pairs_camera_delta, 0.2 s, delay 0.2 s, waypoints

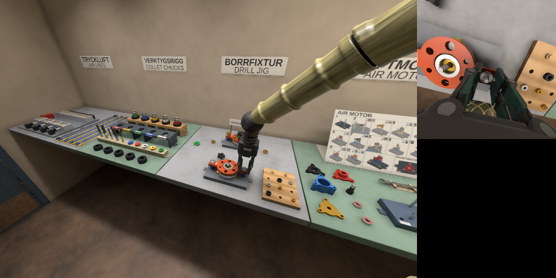R 171 132 671, 0 86 51, 94 17 -30, 28. Base. Head -2 31. Camera 535, 0 -86 -51

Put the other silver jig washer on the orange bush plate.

position x=+0 y=-7 z=-4 rotation rx=-0.1 ry=+0.0 rz=-0.1 grip=+1 | base forward=+0 left=+0 turn_left=+0.0 | head pan=+0.1 tilt=+0.0
